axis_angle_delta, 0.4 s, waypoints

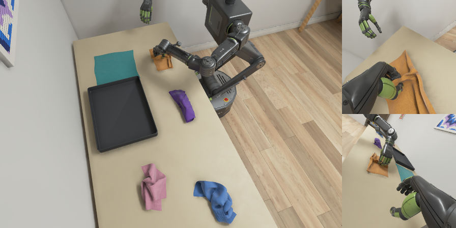R 483 -292 886, 12 24 -96, 49 83 26, 49, tips 15 15 125, 21 79 126, 4 79 125, -13 79 122, -28 81 109. L 481 15 794, 0 -3 -100, -1 100 -3, 2, tips 16 -44 120, 21 -61 124, 4 -62 124, -13 -62 122, -28 -64 109. Base. Camera 788 1081 1835, -17 -49 -85, -95 33 0

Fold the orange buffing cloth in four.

right position: 0.0 0.0 0.0; gripper: 4.9; thumb: 0.0 0.0 0.0; index: 0.0 0.0 0.0; middle: 0.0 -0.1 0.0; ring: 0.0 0.0 0.0; little: 0.0 0.0 0.0
left position: -0.1 0.5 -0.3; rotation: 0.89 0.45 0.05 0.3; gripper: 0.0; thumb: 0.1 -0.6 -0.2; index: 0.0 0.6 -0.1; middle: 0.0 0.4 -0.1; ring: 0.0 0.3 0.0; little: 0.0 0.3 0.0
base: 0.0 0.0 0.0
